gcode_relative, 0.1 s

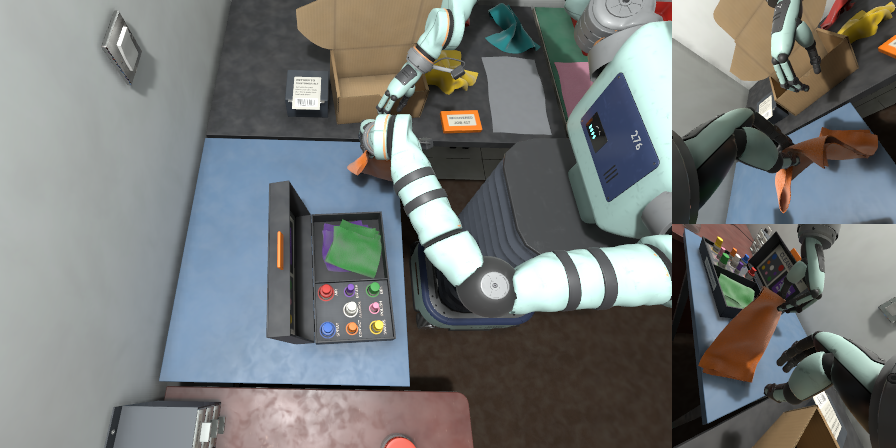R 442 -215 162, 7 5 -100, 82 57 8, 29, tips 13 19 105, 17 60 105, 4 60 105. L 507 -95 175, 0 1 -100, -31 95 1, 0, tips 12 -28 105, 18 -40 105, 3 -39 106. Base. Camera 601 379 870, -2 -39 -92, -100 1 2

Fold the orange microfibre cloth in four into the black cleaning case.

T2 G91 G1 X6.1 Y-3.8 Z5.3 A0.1 B0.3 C0.9 S0.0
